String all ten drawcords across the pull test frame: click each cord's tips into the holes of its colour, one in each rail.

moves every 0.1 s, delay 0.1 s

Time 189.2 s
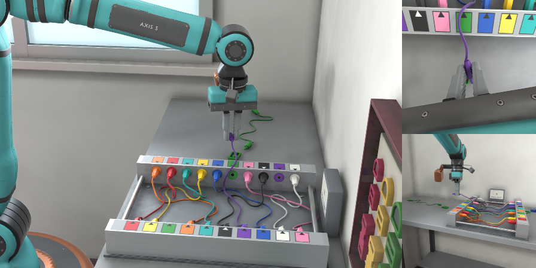C524 R521639549500600501401500486012

R541499438500511499500
R541501439500511499500
R539509442499511500500
R536518449499511500500
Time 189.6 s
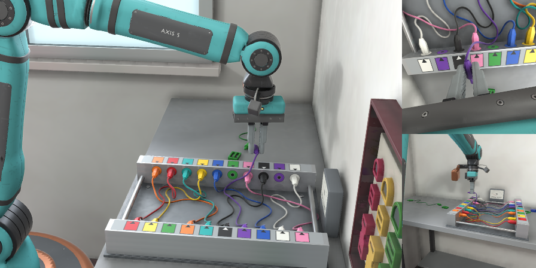C524 R534638530500600501400500499012

R526531465499508500500
R516539483499506499500
R507534499
R502523508
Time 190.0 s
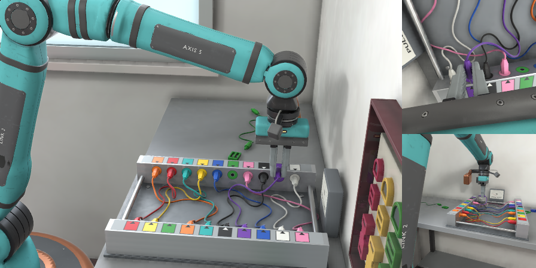C524 R544647516500600500400500509012

R500510509
hold
hold
hold
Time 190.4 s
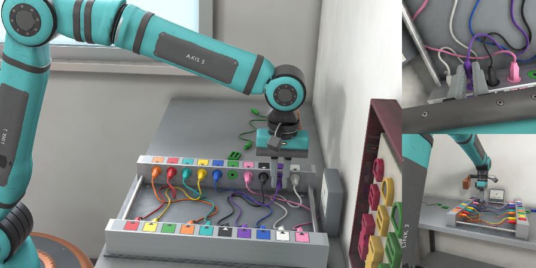C524 R545653518500600500401501510012

hold
R500499501
R500499504
R500499506
R500499507
R500499507
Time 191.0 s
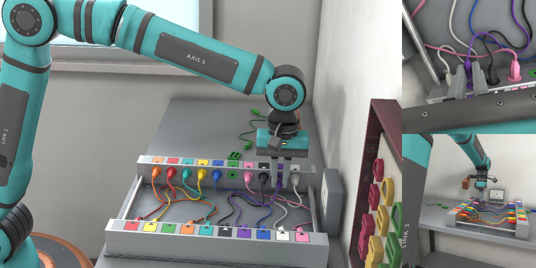C524 R545653519500600500401500510012

R500499508
R500499508
R500498509
R500499509
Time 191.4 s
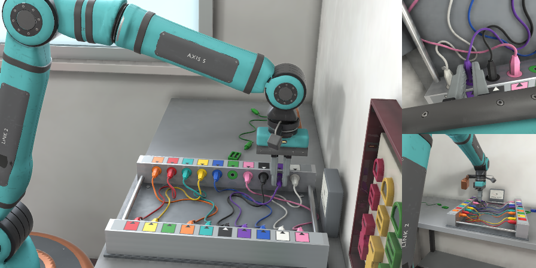C524 R546653521501600500401501510012

R500499509
R500499510
R500499511
R500499511
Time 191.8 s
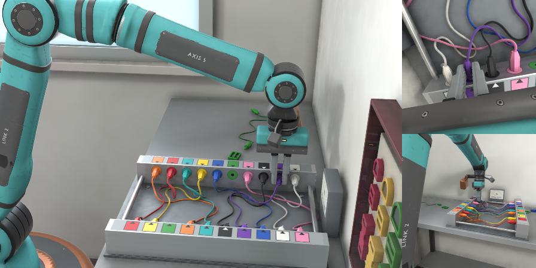C524 R546653523500600499401501510012

R499499501
R499499500
hold
hold
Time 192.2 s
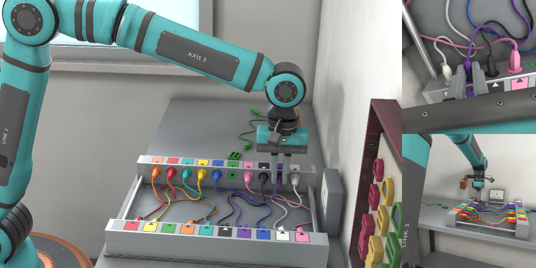C524 R546653523500600499401501510012

hold
hold
R499499501500500500500
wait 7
R499499500500500500512
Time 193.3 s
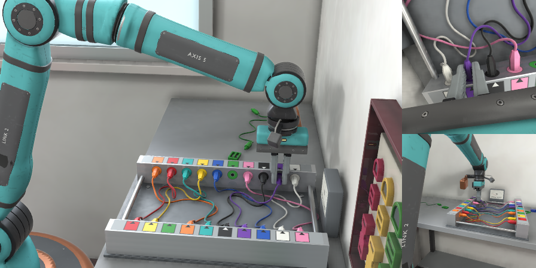C524 R546653523500600499401501510012

hold
hold
hold
R499497500
R499488498501500500500
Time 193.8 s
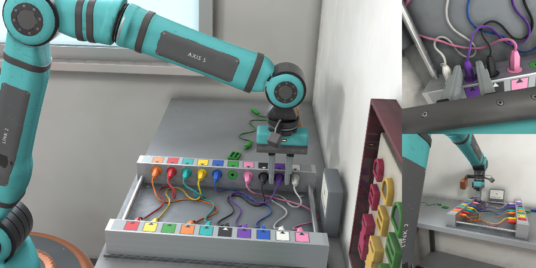C524 R546653523500600499401500510024

R499477496501500500503
R497464501501502500500
R495459511500504500500
R492466532500507500500
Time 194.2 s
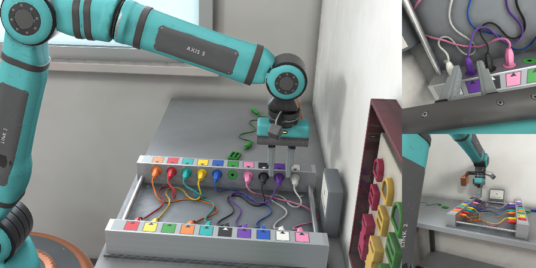C524 R545646522500600500401500511027

R490481552500509500500
R488494567500511500500
R488500573500511500500
R488501575500512500500
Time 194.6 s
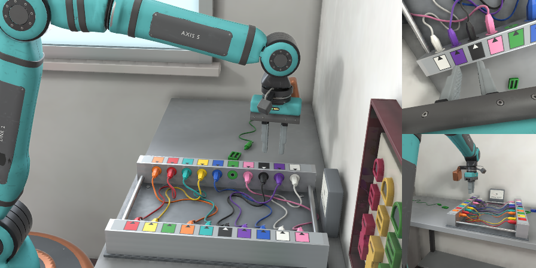C524 R543640539500600500402500521027

R488503575500512500500
R488504575501512500500
R487507574501512500500
R486512573501511500500
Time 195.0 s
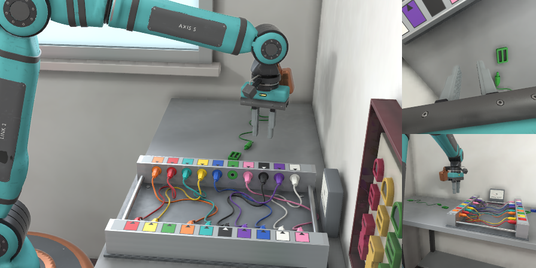C524 R539641563500600499406500534027

R486517569501510500500
R488518558
R490516543
R494511525
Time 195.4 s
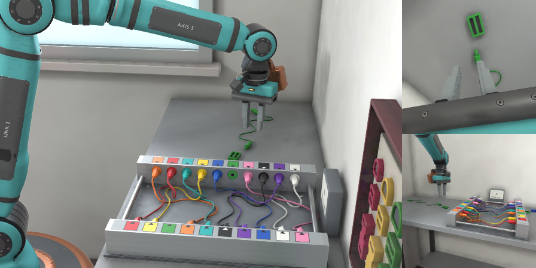C524 R535646584500600499410500544027

hold
hold
hold
hold
R498506498
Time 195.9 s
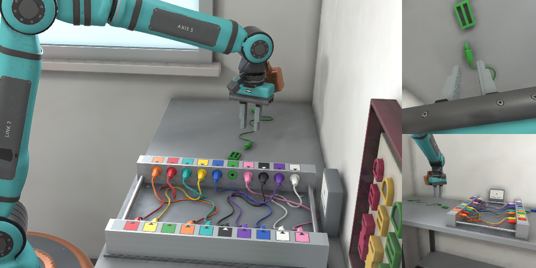C524 R534649589500600500410500544027

R498515498
R498525497
R498531498
R498529498
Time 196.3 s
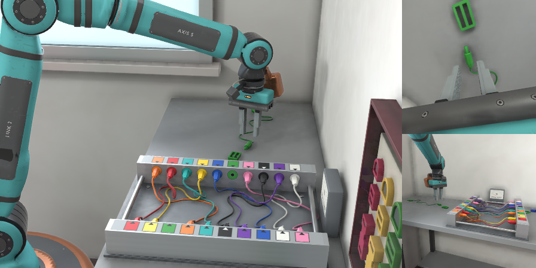C524 R534654589500600500410500544027

R498522499
R498512499
hold
hold
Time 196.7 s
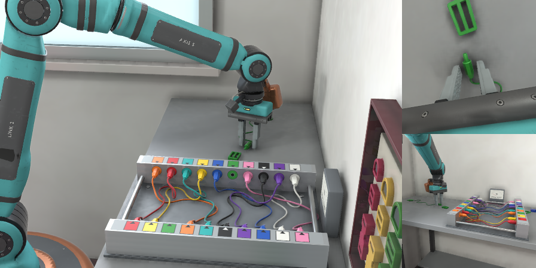C524 R533661588500600500410500544027

R499499499500500500473
hold
hold
hold
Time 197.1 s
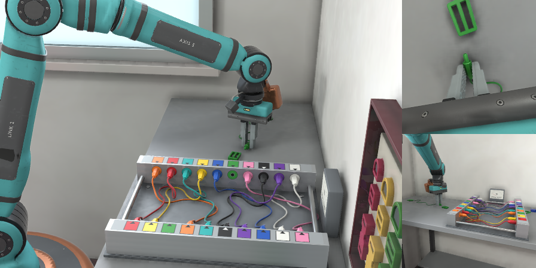C524 R533662588500600500410500544012

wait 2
R499489499
R499478499
R495459498
R489446496500499500500
R474443491500497500500
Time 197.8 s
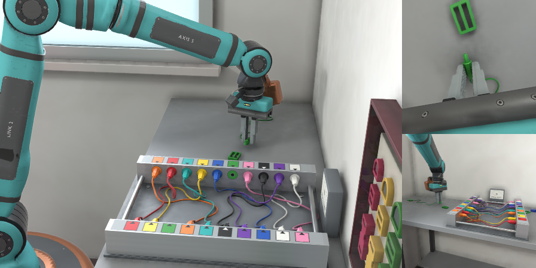C524 R533656588500600500410500544012

R460449486500496500500
R445464480500495500500
R436478477500495500500
R432488475500494500500
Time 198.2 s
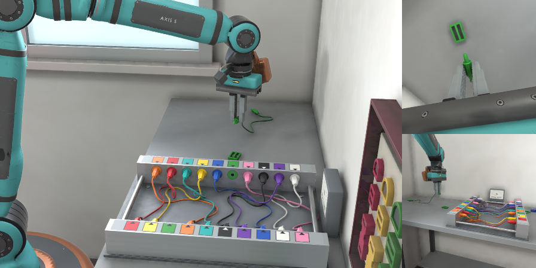C524 R523640585500600500409500541012

R431494474500494500500
R432496471500495501500
R435497466500495501500
R441498457500495501500
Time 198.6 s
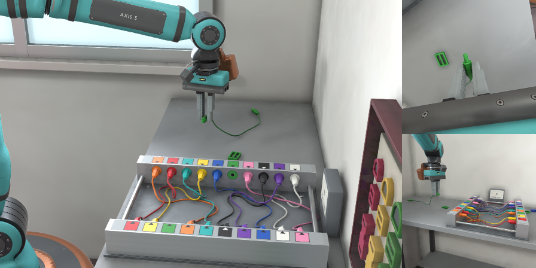C524 R501637576501600500406500534012

R448499449500494500500
R459500441499494500500
R470501435499494500500
R484502430499495500500
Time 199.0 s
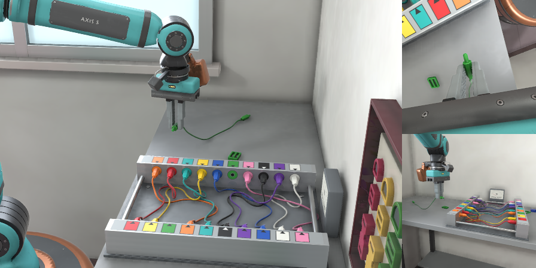C524 R483637561500600501404500528012

R495503427499495500500
R505503426499495500500
R510504427499494500500
R514504427499494500500
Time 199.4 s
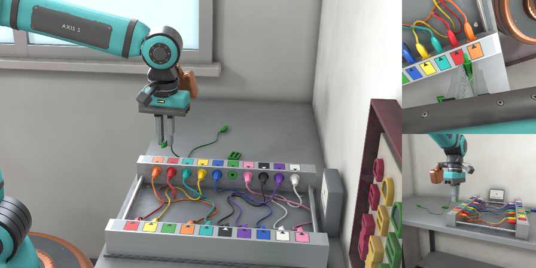C524 R480638539501600501403500523012

R515504427499494500500
R515505426499495500500
R515508426499495500500
R512515428499495500500
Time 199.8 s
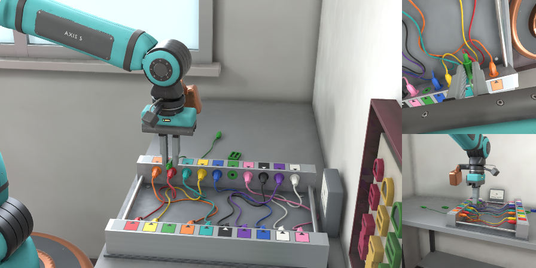C524 R484640515500600501401500516012

R508524432498496500500
R503530440498497500500
R500531449
R498523461499499500500
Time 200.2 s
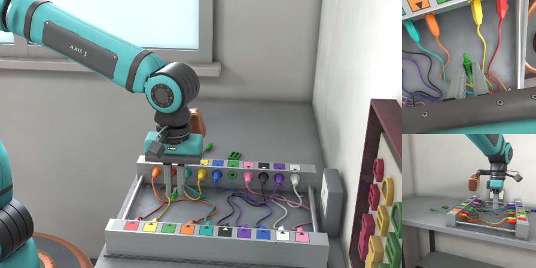C524 R488646493500600501401500511012

R498514472
hold
R499501493
hold
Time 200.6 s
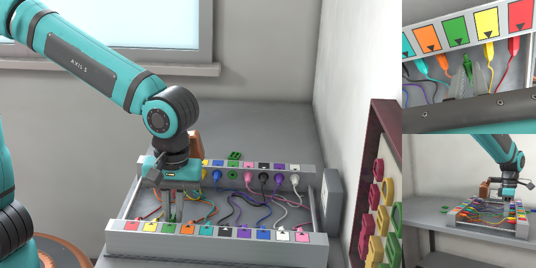C524 R487653483500600500401500510012

hold
hold
hold
hold
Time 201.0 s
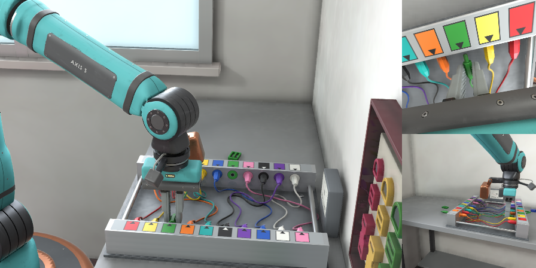C524 R487653482500600500401500510012

hold
R500499503
hold
hold
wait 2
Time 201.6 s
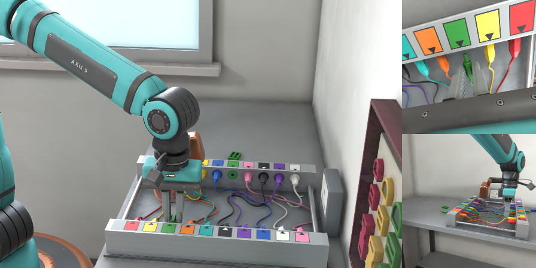C524 R487653482500600500401500510012

R499498500
R499498497
R498498495
R498499494
R498499493
R499499493
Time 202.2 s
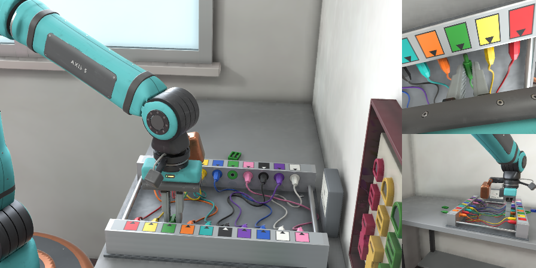C524 R487653481500600500401500511012

R499499493
R499499493
R498499493
R498498493
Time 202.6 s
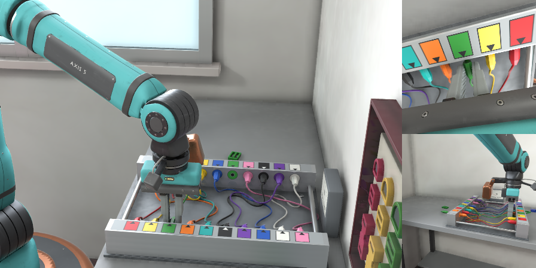C524 R487653479500600500401500510012

R498498493
R498498492
R498498491
R498498490
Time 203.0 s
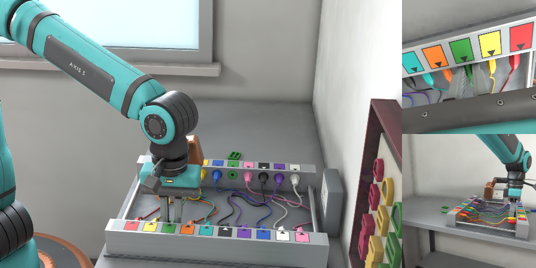C524 R487653477500600501401500510012

R499499500500500500500
R499499500499500500500
hold
R499499500
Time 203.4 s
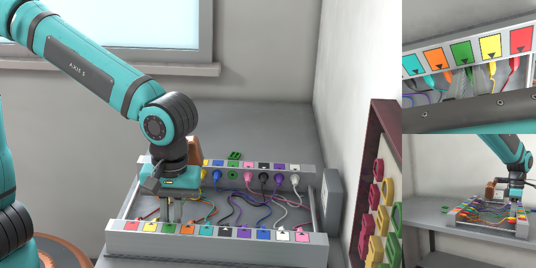C524 R487653476500600501401500510012

hold
hold
R499499500500500500500
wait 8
R499499501500500500512
hold
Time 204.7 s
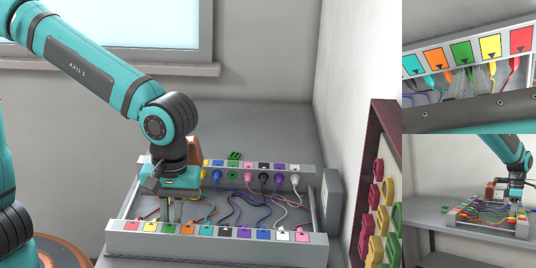C524 R487653476500600501401500510012

hold
hold
R500496501
R500487503499500500500
R501476508499500500503
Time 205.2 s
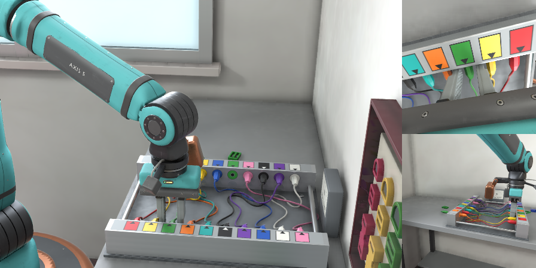C524 R487653476500600501401500510024

R502464521
R505461535499501500500
R508469552
R510483563500502500500
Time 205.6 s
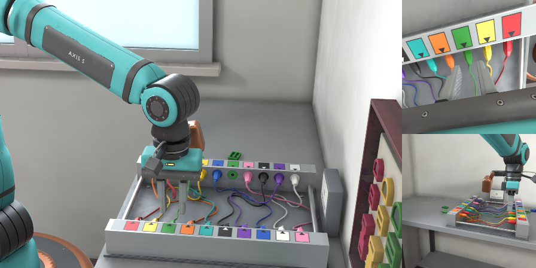C524 R488644481500600500401500511027

R512494569
R512499571501502500500
R512500572501502500500
R512501572501503500500
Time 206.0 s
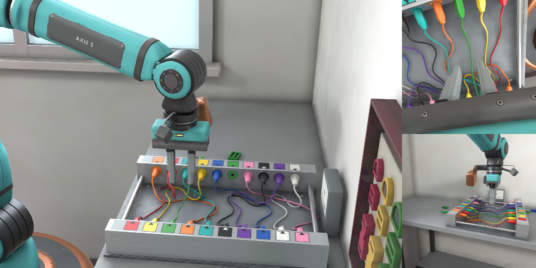C524 R491640502500600500401500512027

R512501572
R512501572501502499500
R512501572501502499500
R512502572501502499500
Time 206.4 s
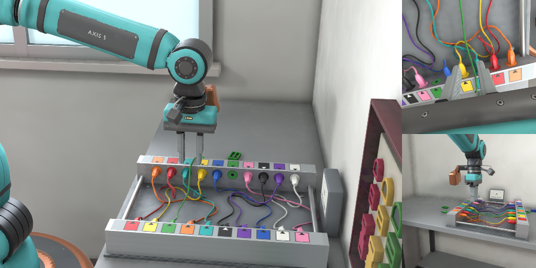C524 R495640525500600500401500515027

R513503572501503500500
R513504571
R513506571501502500500
R512508567
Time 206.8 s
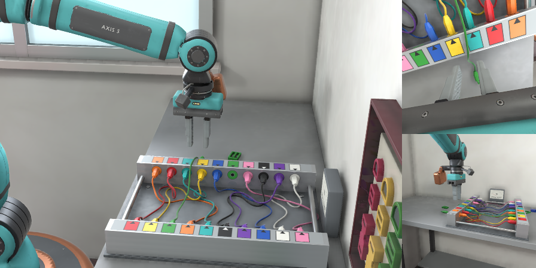C524 R500641548500600499402500518027

R509509555501501500500
R506508540
R503505523
hold
